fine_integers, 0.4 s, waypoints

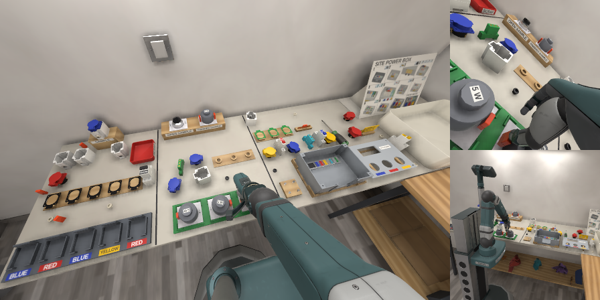R 62 426 59, 3 -2 -100, 0 100 -2, 19, tips 15 23 125, 15 69 126, 7 43 74. Base. Head 76 55. Camera -43 240 634, 14 56 -82, 97 -24 0
6207,42563,5918,39,31155,-286,1862,1478,2275,12470,1550,6925,12575,668,4350,7378,0,0,0,13279,9591

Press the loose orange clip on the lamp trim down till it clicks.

6403,41690,4318,174,31102,16,1303,1487,2788,12460,1547,6914,12571,664,4364,7307,-40,0,-10,13179,9573
